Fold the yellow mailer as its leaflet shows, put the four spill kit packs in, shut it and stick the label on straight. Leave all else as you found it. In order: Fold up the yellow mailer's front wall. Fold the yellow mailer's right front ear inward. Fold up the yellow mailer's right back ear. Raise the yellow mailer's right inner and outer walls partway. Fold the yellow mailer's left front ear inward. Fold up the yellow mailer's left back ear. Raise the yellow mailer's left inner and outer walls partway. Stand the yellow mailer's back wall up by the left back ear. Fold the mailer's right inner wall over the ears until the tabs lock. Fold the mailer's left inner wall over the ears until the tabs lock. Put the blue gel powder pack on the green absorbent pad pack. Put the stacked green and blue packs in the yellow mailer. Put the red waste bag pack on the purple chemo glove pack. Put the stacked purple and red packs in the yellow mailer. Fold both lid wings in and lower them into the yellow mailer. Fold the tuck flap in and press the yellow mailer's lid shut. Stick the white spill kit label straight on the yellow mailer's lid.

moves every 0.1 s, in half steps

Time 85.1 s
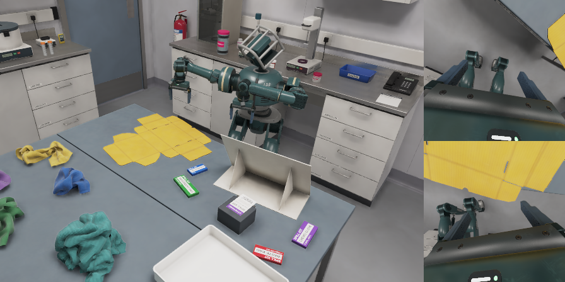C532 R458728722500600500406500534110e456694794 L551736680500600500406500534110e621689655

hold
R500496500 L500496500
R500486500e500486500 L500486500e500486500
R500474500e500472500 L500474500e500472500
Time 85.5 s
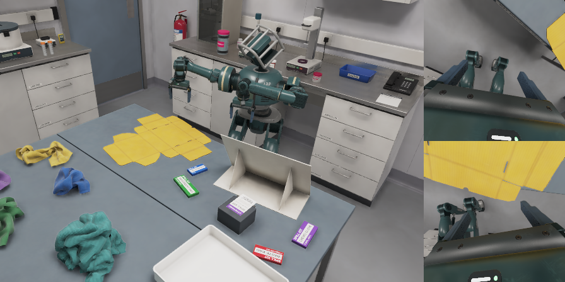C532 R458727722500600500406500534110e456693794 L551735680501600500406500534110e621688656

R500462500e500462500 L500462500e500462500
R500454500e500458498 L500454500e500458500
R500450500e500456498 L500450500e500456502
R500458500e500462498 L500458500e500460500
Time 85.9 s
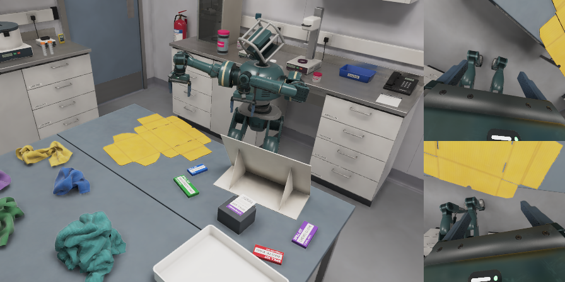C532 R458716722500600500406500534110e456684794 L551724680500600500406500534110e621678656

R500462500e498464498 L500464500e500462500
R500462500e500462500 L500462500e500460500
R500460500e500460500 L500458500e500460500
R500460500e500460500 L500458500e500460500
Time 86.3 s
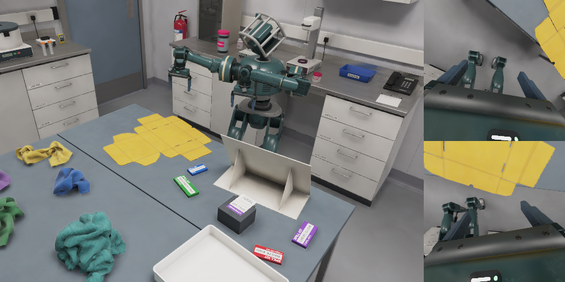C532 R458707722500600500406500534110e456676794 L551715680500600500406500534110e621670656

R500460498e500460500 L500460500e500460500
R500464500e500462500 L500464500e500462500
R500462500e500462500 L500464500e500462500
R500460500e500460500 L500462500e500462500
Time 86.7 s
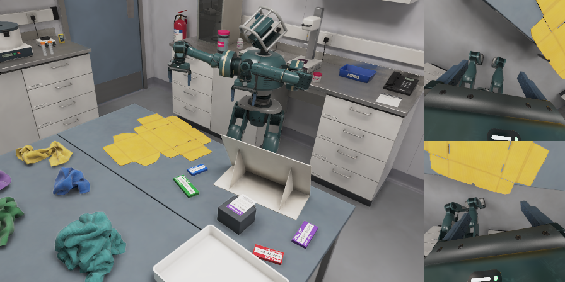C532 R458700722500600500406500534110e456667794 L551708680501600500406500534110e621661656

R500462500e500462500 L500462500e500462500
R500464500e500464500 L500464500e500464500
R500466500e500464500 L500466500e500464500
R500474500e500466502 L500472500e500468498
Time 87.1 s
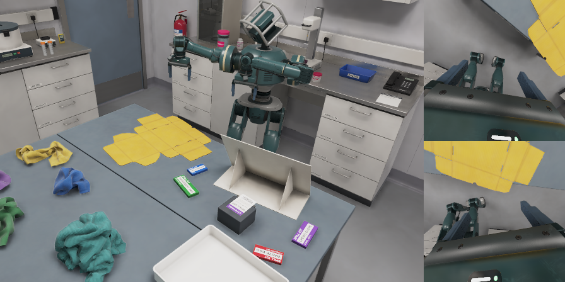C532 R458691722500600500406500534110e456659794 L551699680500600500406500534110e621653656

R500484500e500476502 L500484500e500478498
hold
hold
R500500500
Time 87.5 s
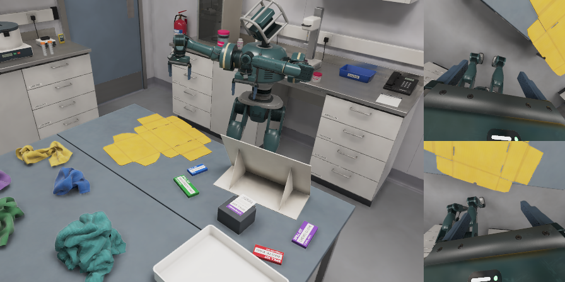C532 R458690722500600500406500534110e456656794 L551698680500600500406500534110e621650655

L500498500
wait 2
L497500504502500500500
L497502510508498503500
L492504517513496506500e508504497
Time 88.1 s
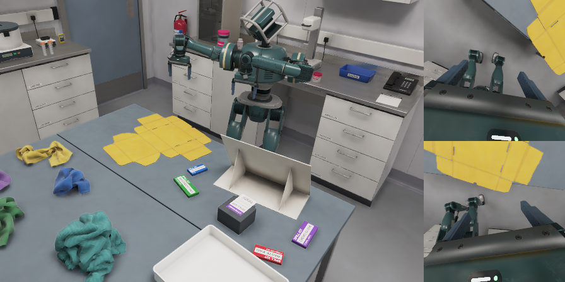C532 R458690722500600500406500534110e456656794 L550698680500600501406500534110e621651655

L489504525519494509500e508504497
L486502530523492511500e513508496
L481500538528490514500e513510496
L478496541532488514500e511514495
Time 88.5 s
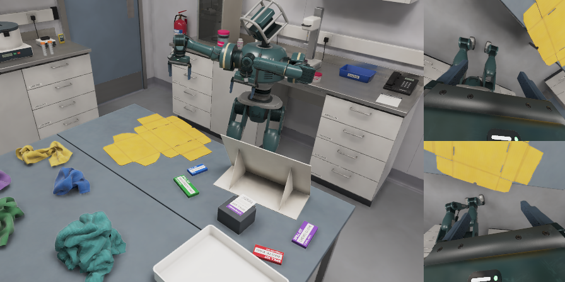C532 R458690722500600500406500534110e456656794 L547699687491598519405486527110e624652655

L474490545538486515500e515516494
L469482548544482518500e517516494
L465474548548476521500e523522493
L462464543552472519500e523524493
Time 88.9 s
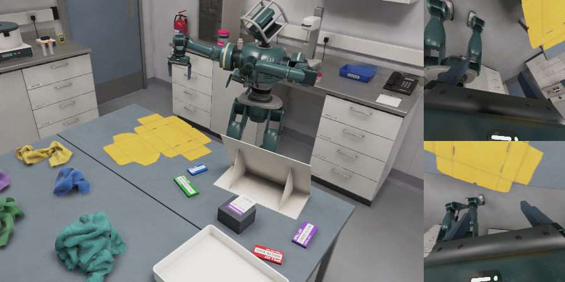C532 R458690722500600500406500534110e456656794 L540695698474585546405468505110e627656653

L457452535558468520500e523520495
L453442522562464521500e525522495
L453436508564460519500e525530495
L451430489567454515500e529530496
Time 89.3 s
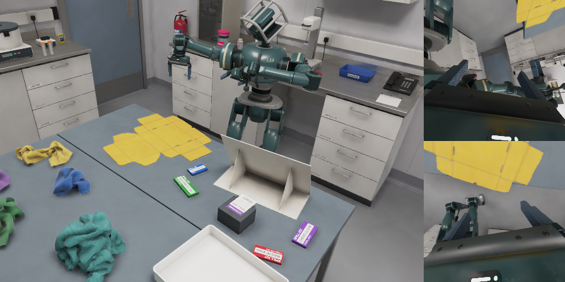C532 R458690722500600500406500534110e456656794 L530683703448553567415462464110e633661652

L450428465569450513500e533530496
L452430441571446512500e533528498
L457438413573440510500e532528500
L464454390576438506500e536532503
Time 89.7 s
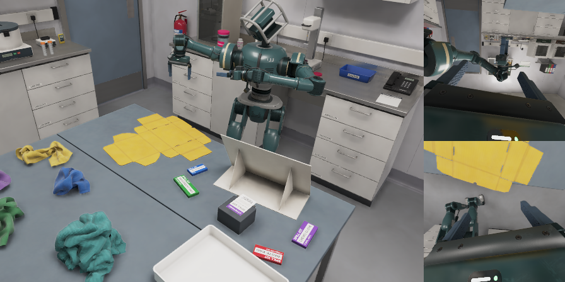C532 R458690722500600500406500534110e456656794 L520668691418513556442489419110e640667652

L476472368576434502500e532534502
L488498353575432496500e534528503
L505524341576430492500
L524554338576428488500
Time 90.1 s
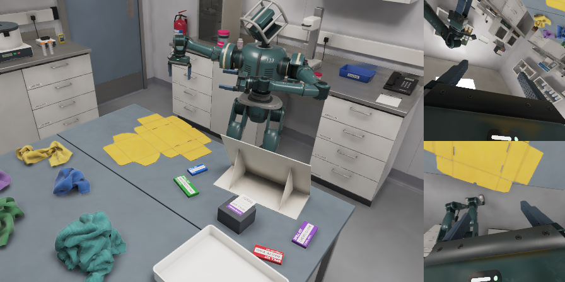C532 R458690722500600500406500534110e456656794 L517667659401495510489542410110e647673653

L543580344575428486500e533532509
L564606355573430482500e533534511
L582628374572432475500e535526511
L599642398571432471500e533520511
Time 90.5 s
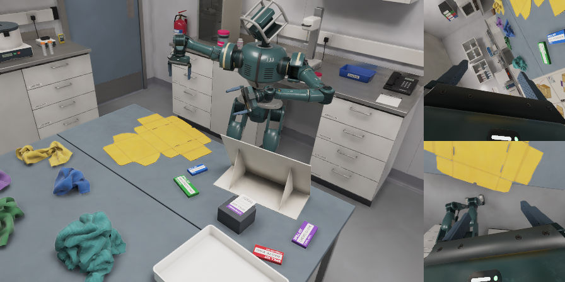C532 R458690722500600500406500534110e456656794 L530689628410519460537580453110e655679655

L613648427569432471500e531522512
L620644452569434471500e527520512
L619632472572432475500
L611610489575426484500
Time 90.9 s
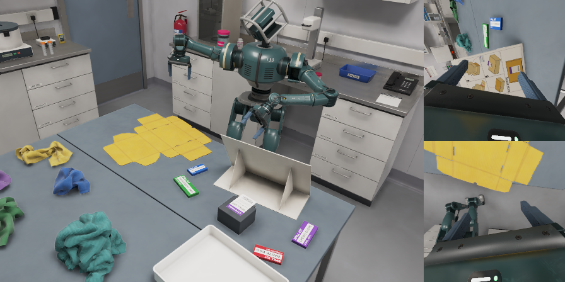C532 R458690722500600500406500534110e456656794 L556721616444562444561576523110e661684657

L597586501573420494500
L577562511567420499500
L558542518558426502500
L543528522548432501500
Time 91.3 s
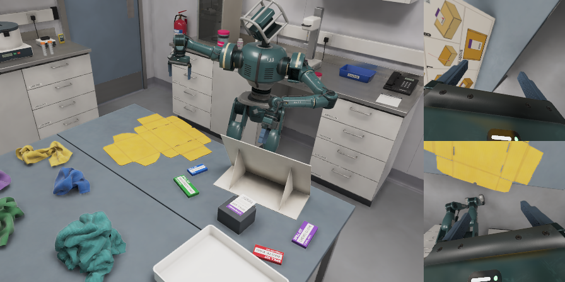C532 R458690722500600500406500534110e456656794 L574735618475588460529546584110e661687658

L537520523542436500500
L531514524538442499500
L527510526533450496500
L523506527529456494500
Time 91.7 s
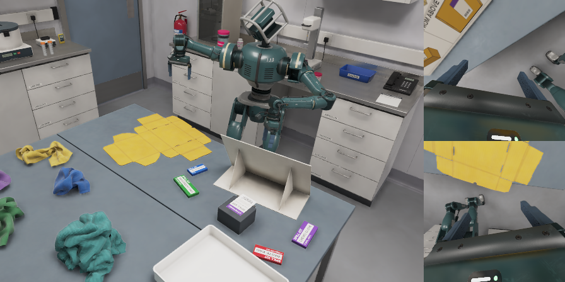C532 R458690722500600500406500534110e456656794 L580739623489597478493522597110e658688657

L519504525525460495500
L515502522521466495500
L514500518519474494500
L510498515515480496500
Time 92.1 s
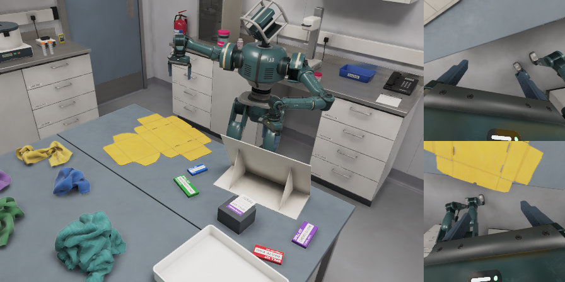C532 R458690722500600500406500534110e456656794 L585739629498600495464504593110e657689657

L507500511508486497500
L503500506506492499500
L502500502
hold
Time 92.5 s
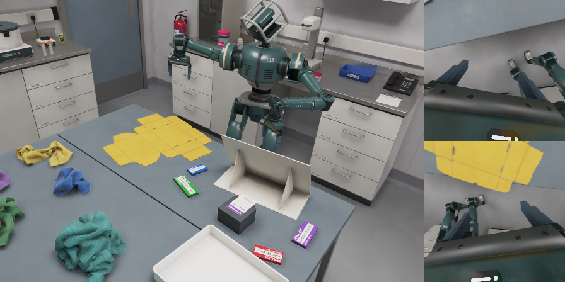C532 R458690722500600500406500534110e456656794 L586739630500600500457500590110e656689657

hold
hold
R502502498498500498500
R509506493497502495500
R518512484495504491500e498504498
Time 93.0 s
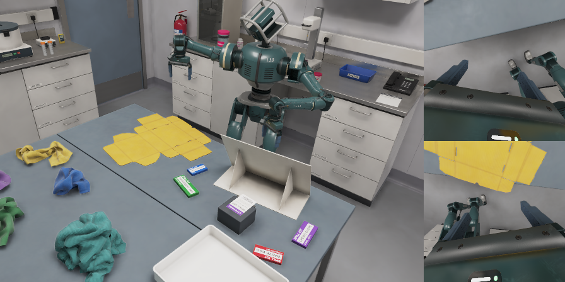C532 R459691721503600498406503535110e456657794 L586739630500600500457500590110e656689657

R529516478492504485500e497508494
R538518471489506480500e496514497
R549520464487508474500e495518495
R562520460486512468500
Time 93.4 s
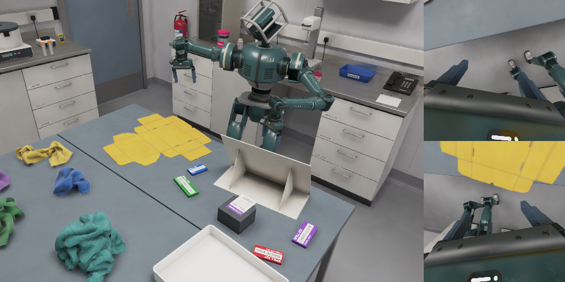C532 R469695714519598489410522539110e455659793 L586739630500600500457500590110e656689657

R573518455487516462500
R581514453488518456500
R590506448489520450500
R598496445490524442500
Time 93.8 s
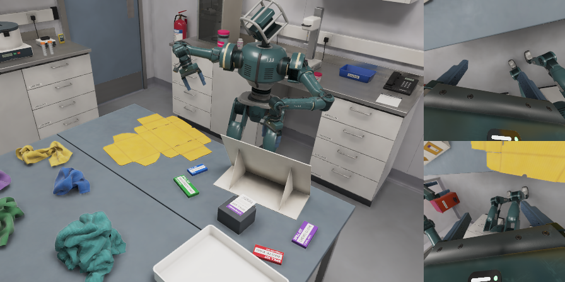C532 R487697703549584476430554547110e453666790 L586739630500600500457500590110e656689657

R604486446495528435500
R606472446502530430500e493538479
R604462446508532424500e493540475
R598452447517532420500e496540473
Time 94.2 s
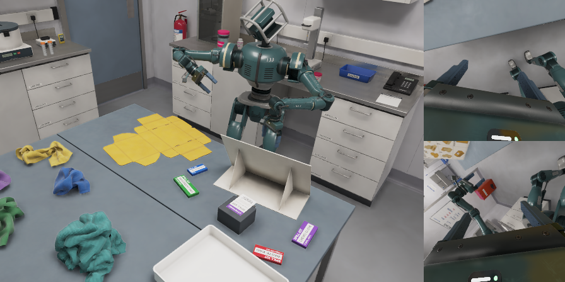C532 R508692693576555465472576558110e452674785 L586739630500600500457500590110e656689657

R588444445526532415500e496540469
R576440446534532410500e498540467
R564442444545532409500e501544466
R552450443555530409500e503544460
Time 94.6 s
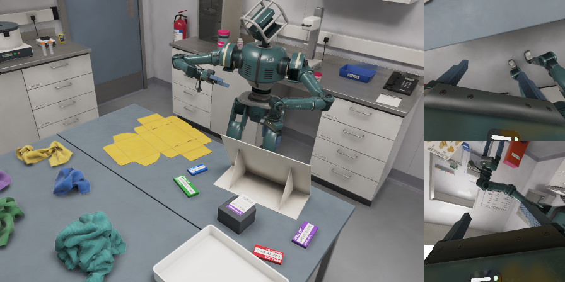C532 R526678680587506451540548578110e452684778 L586739630500600500457500590110e656689657

R542464441563526408500e503540460
R534482440571522409500e506538456
R532504440578520414500e508538453
R534526442586518417500
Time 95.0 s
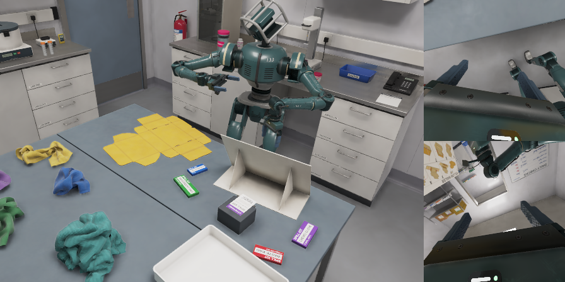C532 R534676667573483433559467573110e453692768 L586739630500600500457500590110e656689657

R534542444589516421500
R534550446588516429500
R539558451588516435500
R546568462586516443500e522520428
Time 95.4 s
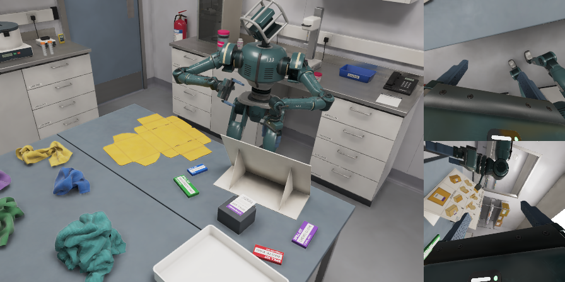C532 R543687656558499419530407523110e457699754 L586739630500600500457500590110e656689657

R550576476585516451500e522510428
R553584493585518457500e524504429
R555588510583520467500e526500429
R553590525580520477500e528494431
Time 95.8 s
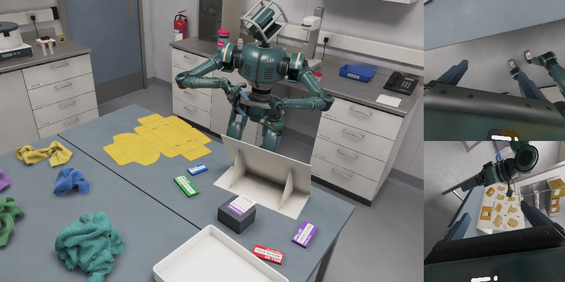C532 R554703655553529420502406467110e462701739 L586739630500600500457500590110e656689657

R547588539575522486500e529490433
R538582550572522494500e531488438
R526576558564524503500e530484442
R516570563559524510500e532482444
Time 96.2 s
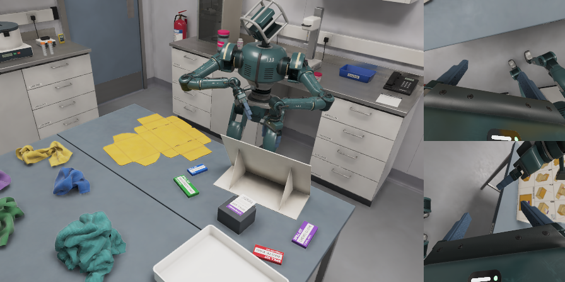C532 R563723667541569440486440421110e469698725 L586739630500600500457500590110e656689657

R505560565552524515500e531482450
R494550562544524520500e531480454
R486540559535524523500e530480458
R483532554531522524500e527482461
